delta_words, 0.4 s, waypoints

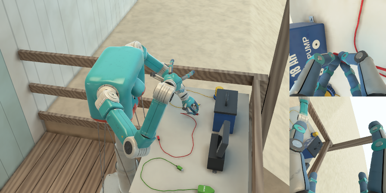R 114 754 1158, 33 23 91, 89 -39 -23, 126, tips 0 -73 123, 72 0 123, 0 72 123, -72 0 123. L 276 1294 1542, 53 83 -18, -78 39 -50, 3, tips 0 10 122, 2 0 117, 0 -6 118, -15 0 123. Base. Camera 1395, -3 60 80, 100 4 0

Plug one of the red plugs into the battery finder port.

R away 1 L right 54 down 1 away 73 ccw 3 close 3t500467470i469500463m500537459r544500451 B500500500
